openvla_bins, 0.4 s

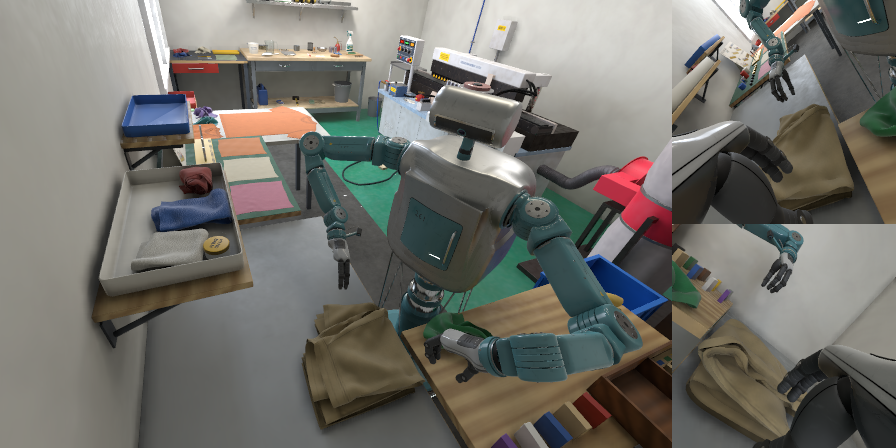R 22 187 1041, -1 99 14, 8 14 -99, 57, tips 15 11 125, 21 83 126, 4 83 125. L 241 306 686, -9 79 60, 66 50 -56, 44, tips 15 -17 124, 21 -76 125, 4 -76 125. Base. Camera 860, 7 -80 -59

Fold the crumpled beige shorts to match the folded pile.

144 121 106 148 159 149 154 128 128 128 128 128 128 128 128 128 124 137 145 130 128 128 117 128 128 128 128 128 128 128 128 128 128 128 128
